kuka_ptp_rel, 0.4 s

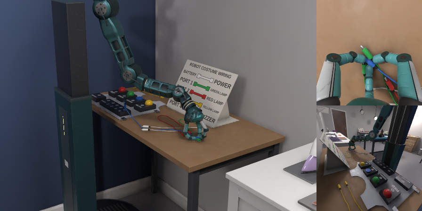R joints 52 16 64 -45 -34 -125, 339 -436 2, 6 -31 -95, -17 93 -31, 19, tips 0 -19 136, 16 9 136, -15 9 136. Torso joints 812. Base. Camera -829 -1921 825, 50 80 -33, 85 -53 0

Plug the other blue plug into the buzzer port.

PTP_REL {A1 0.02, A2 -0.03, A3 0.05, A4 0.04, A5 0.00, A6 -0.04}
GRIP(3.1)
SET_thumb({thumb_x 0.0, thumb_y 1.9, thumb_z -1.0})
SET_index({index_x -2.2, index_y -1.1, index_z -1.0})
SET_middle({middle_x 2.4, middle_y -1.2, middle_z -1.9})
